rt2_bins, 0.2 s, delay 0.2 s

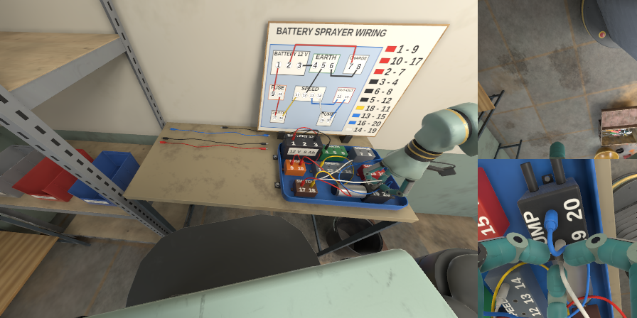R 285 -505 80, 0 0 -100, -50 87 0, 13, tips 0 -16 132, 12 7 131, -12 7 132. L 221 382 326, 0 0 -100, 0 -100 0, 142, tips 0 82 147, 71 -41 147, -71 -41 147. Base. Head -10 50. Camera 99 -15 530, 63 -11 -77, -17 -99 0

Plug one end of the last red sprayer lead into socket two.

0 133 121 153 128 128 128 213 128 128 128 128 127 128 128 128 128 128 128 128 128 128 128 0 128 128 128 128 128 128 128 128 128 128 128 128 128 128
